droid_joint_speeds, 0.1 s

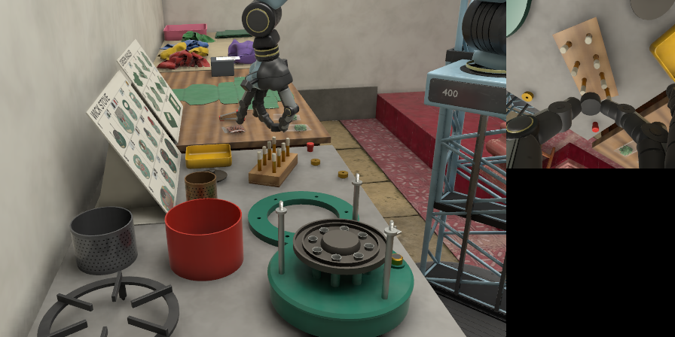R joints 29 33 -27 120 12 36 27, 357 -434 142, -17 0 -99, 0 -100 0, 23, tips 0 -24 175, 30 105 172, 0 22 178, -30 99 175. Torso joints 507. Base. Camera 1301 381 540, -66 -64 -39, -68 73 -3

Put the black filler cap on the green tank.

[-0.43, -0.31, 0.16, 0.29, -0.44, -0.16, -0.36, 0.95, 0.000, 0.000, 0.000, 0.000, -0.029, 0.012, 0.000, 0.011, 0.000, 0.000, -0.021, 0.009, 0.000, 0.000, 0.000, 0.00]
